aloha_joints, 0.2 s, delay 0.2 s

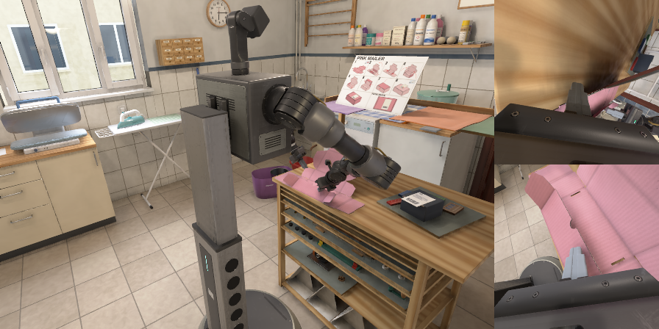R joints 46 27 -83 89 -33 -16 49, 474 -22 893, 17 64 -75, 97 -24 1, 0. L joints 59 19 -91 24 -48 43 99, 618 212 881, 9 -71 -70, -3 -70 71, 0. Torso joints 925. Base. Camera -545 -894 1609, 51 76 -40, 82 -57 -6
[1.035, 0.333, -1.585, 0.422, -0.835, 0.743, 1.735, 0.00, 0.807, 0.471, -1.452, 1.562, -0.584, -0.280, 0.861, 0.00, 0.925, 0.000, 0.000, 0.000]

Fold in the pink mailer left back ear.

[0.820, 0.575, -1.154, 1.038, -0.879, 0.233, 1.770, 0.00, 0.803, 0.459, -1.459, 1.524, -0.588, -0.269, 0.854, 0.00, 0.924, 0.000, 0.000, 0.000]
